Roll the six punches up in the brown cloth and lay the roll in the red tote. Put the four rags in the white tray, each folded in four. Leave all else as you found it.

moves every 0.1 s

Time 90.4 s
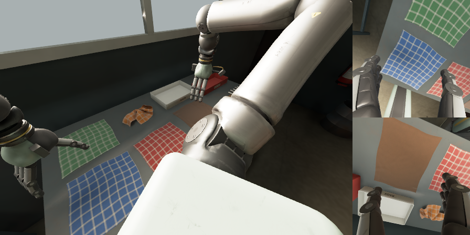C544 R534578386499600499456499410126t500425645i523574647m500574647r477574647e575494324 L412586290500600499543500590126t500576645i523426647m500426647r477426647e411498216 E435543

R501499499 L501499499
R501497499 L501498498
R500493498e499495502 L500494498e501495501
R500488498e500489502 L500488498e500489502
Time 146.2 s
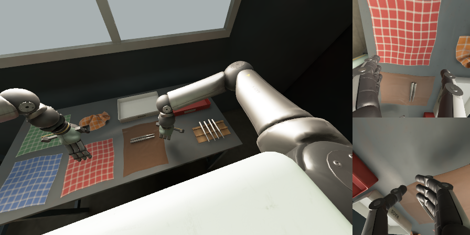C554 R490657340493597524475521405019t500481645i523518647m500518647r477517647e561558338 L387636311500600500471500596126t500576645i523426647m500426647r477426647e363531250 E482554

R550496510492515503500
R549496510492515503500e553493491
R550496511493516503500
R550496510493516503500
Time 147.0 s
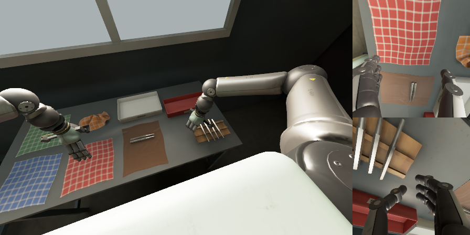C554 R532653348489599505433497425019t500481645i523518647m500518647r477517647e604553324 L386635311500600500471500596126t500576645i523426647m500426647r477426647e363531250 E482554

R552496511493516503500
R550496510493515503500
R550497510493515503500
R550498509493515503500
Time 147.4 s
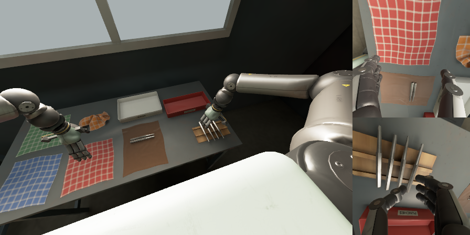C554 R553652353484599498419486444019t500481645i523518647m500518647r477517647e618551312 L386636312500600500471500596126t500576645i523426647m500426647r477426647e363531250 E482554

R548504508493515503500
R539516504495514502500
R529524501497513500500
R518522499498509499500
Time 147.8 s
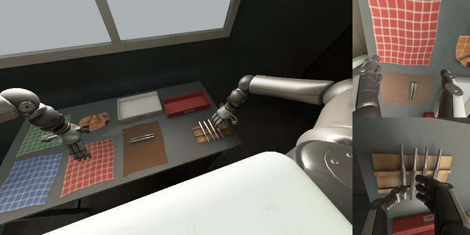C554 R570658355480598494409479463019t500481645i523518647m500518647r477517647e623552306 L386635312500600500471500596126t500576645i523426647m500426647r477426647e362531250 E482554

R510515499499506499500
hold
R500500499
hold
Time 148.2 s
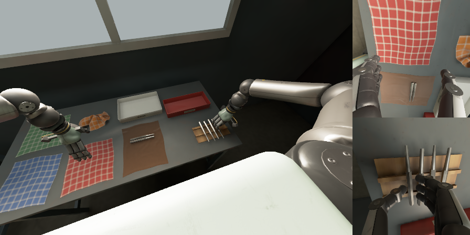C554 R573662355480598494407479469019t500481645i523518647m500518647r477517647e623554306 L386636312500600500471500596126t500576645i523426647m500426647r477426647e363531250 E482554

hold
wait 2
R499499499
R498499499
hold
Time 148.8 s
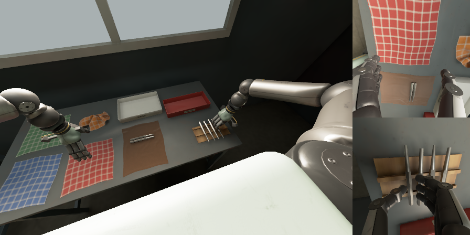C554 R573662355480598494407479468019t500481645i523518647m500518647r477517647e623554306 L386635312500600500471500596126t500576645i523426647m500426647r477426647e363531250 E482554

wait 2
R500500499
R500502499500501500500
R500504499
R501505499500501500500
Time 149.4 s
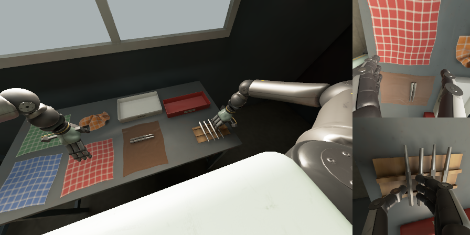C554 R573663355480598494407479469019t500481645i523518647m500518647r477517647e623554306 L386635312500600500471500596126t500576645i523426647m500426647r477426647e363531250 E482554

R501505499
R500505499500501500500
R500505500
R500504500
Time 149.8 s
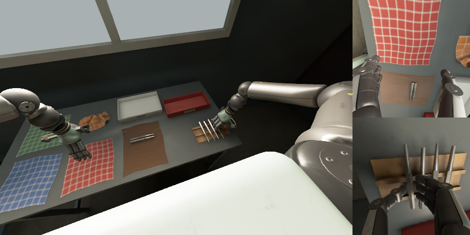C554 R573666355480598494407479470019t500481645i523518647m500518647r477517647e622555307 L386635312500600500471500596126t500576645i523426647m500426647r477426647e363531250 E482554

R500503499
R500503498
R499503498
R498503498
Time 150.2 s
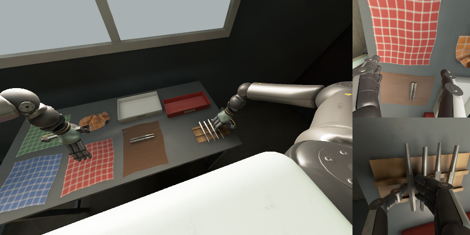C554 R573668355480598494407479470018t500481645i523518647m500518647r477517646e622556307 L386635312500600500471500596126t500576645i523426647m500426647r477426647e363531250 E482554

hold
R498502499
R498502499
hold
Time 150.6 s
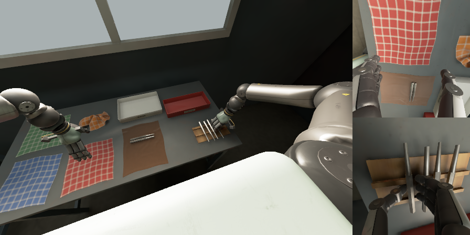C554 R572669355480598494407479470018t500481645i523517646m500517647r477517646e621556308 L386635312500600500471500596126t500576645i523426647m500426647r477426647e363531250 E482554

R501499499m500500499r500501500
hold
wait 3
Ri500501500m500500501
Rt500502500i500497500m500498500r500497500
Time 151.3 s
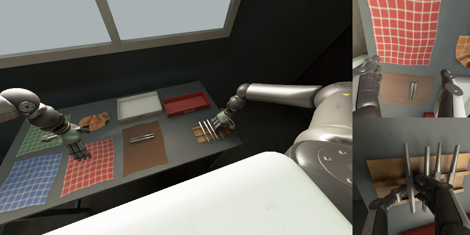C554 R572669355480598494407479470018t500481645i523517646m500517646r477518646e621556308 L386635312500600500471500596126t500576645i523426647m500426647r477426647e363531250 E482554

Rt500504500i500495500m500496500r500495500
Rm500495500
Rt500499500i500495500r500495500
Ri500494499m500496500r500495500
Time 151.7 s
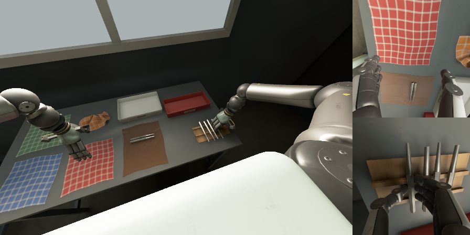C554 R572668355480598494407479470013t500483645i523515647m500514647r477514647e621556308 L386636312500600500471500596126t500576645i523426647m500426647r477426647e363531250 E482554

Ri500494500m500501500r500499500
Ri500494500r500501500
Ri500494500
Rt500503499i500497498m500498499r500498499
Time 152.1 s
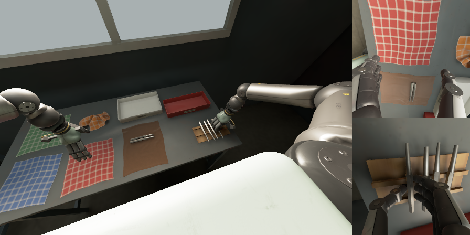C554 R572668355480598494407479470016t500481645i523512648m500514647r477513647e622556308 L386636312500600500471500596126t500576645i523426647m500426647r477426647e363531250 E482554

Rt500509497i500495497m500494498r500494498
Rt500515494i500492496m500491497r500491497
Rt500515494i500492497r500491497
Ri500491497m500493498
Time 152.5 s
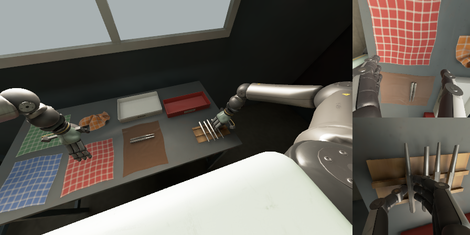C554 R572668355480598494407479470009t500484644i523511646m500511646r477511646e621556308 L386636312500600500471500596126t500576645i523426647m500426647r477426647e363531250 E482554

Rt500512495
Rr500491496
hold
hold
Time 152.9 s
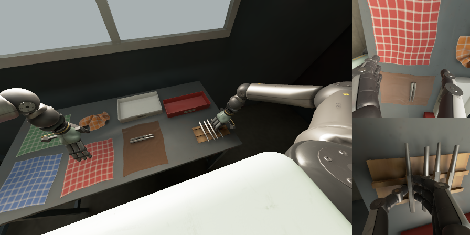C554 R572668355480598494407479470009t500485643i523511646m500511646r477511646e621556308 L386636312500600500471500596126t500576645i523426647m500426647r477426647e363531250 E482554

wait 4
Rt500511496m500492497
hold
hold
R500496499
R500491499
R499488499
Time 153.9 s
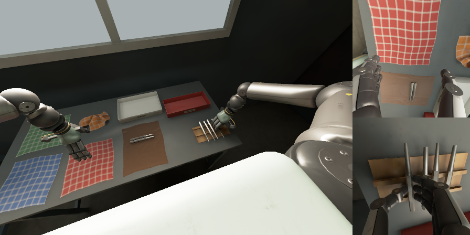C554 R572666355480598494407479470009t500484644i523511646m500511646r477511646e622555307 L386635311500600500471500596126t500576645i523426647m500426647r477426647e363531250 E482554

R498486499
R495481499
R490477499
R481478497501497500500
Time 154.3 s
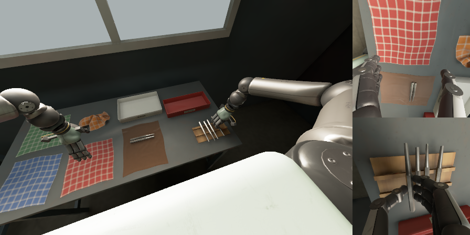C554 R569659355480598494407480470009t500484644i523511646m500511646r477510646e623553306 L386635312500600500471500596126t500576645i523426647m500426647r477426647e363531250 E482554

R472482494503493499500
R461489491505489498500
R454495489506486497500
R451499488506484497500i500493497m500492496e475503525
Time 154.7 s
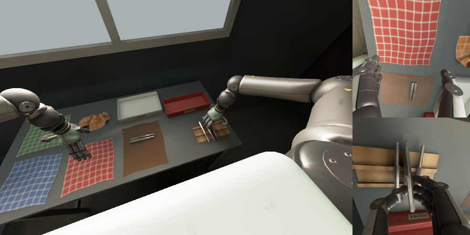C554 R552655352484599498413485453009t500484644i523511646m500511646r477510646e619553311 L386635312499600500471500596126t500576645i523426647m500426647r477426647e363531250 E482554

R452499487507484497500e473503525
R453499488508484497500e470504525
R456499488507485497500e468506524
R456499488507485497500e463504525
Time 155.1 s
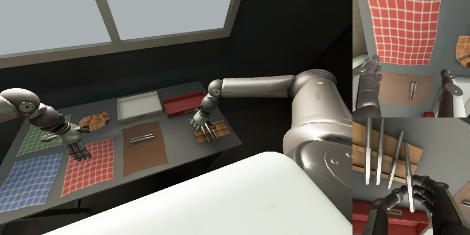C554 R535655348489599505424494435008t500484644i523511646m500510646r477510646e607555321 L386636311500600500471500596126t500576645i523426647m500426647r477426647e363531250 E482554

R456499487507484497500
R455499488507484497500
R456499488507484497500
R456499488507484497500
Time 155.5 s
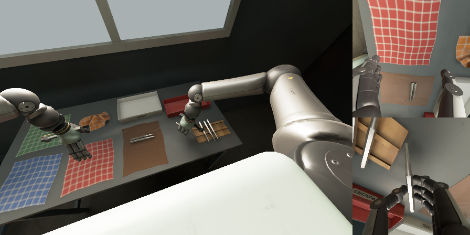C554 R514655343492599514444507417008t500484644i523511646m500510646r477510646e591557331 L386635311500600500471500596126t500576645i523426647m500426647r477426647e363531250 E482554

R457500488507485497500
R457500488507485497500
R457499488507484497500e447501510
R457499488507484497500e447499507
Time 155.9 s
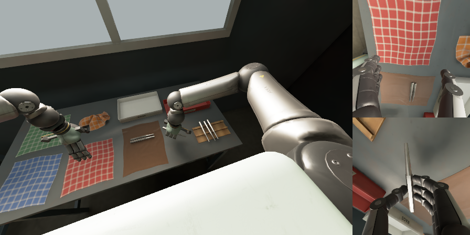C554 R495656339493597522466518408008t500484644i523511646m500510646r477510646e570559337 L386636311500600500471500596126t500576645i523426647m500426647r477426647e363531250 E482554

R457499489507485497500
R455499487508484497500e443495501
R456499488507484497500e444489498
R456499488507485497500e446491494
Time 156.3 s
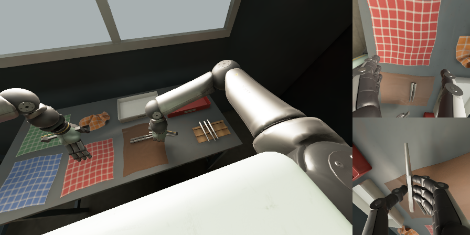C554 R475656334491595530489529405008t500484644i523511646m500510646r477510646e546556338 L387636311500600500471500596126t500576645i523426647m500426647r477426647e363531250 E482554

R455500488507485497500
R455504488507485497500
R457510490507485497500
R461517492506486497500
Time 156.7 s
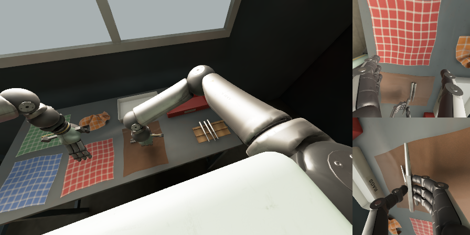C554 R456659331489592537512538408008t500484644i523511646m500510646r477510646e524557333 L387636311500600500471500596126t500576645i523426647m500426647r477426647e363531250 E482554

R468521494505489498500
R478520496504492498500e479519485
R487513498503495499500e488514490
R495507498
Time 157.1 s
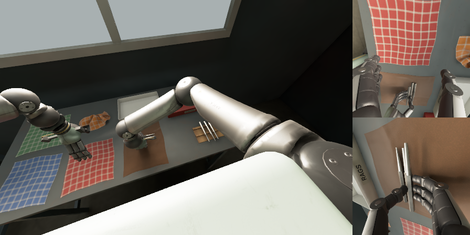C554 R447667330488591540523542412008t500484644i523511646m500510646r477510646e515564327 L387636312500600500471500596126t500576645i523426647m500426647r477426647e364531250 E482554

R499501499
hold
hold
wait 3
R503499499
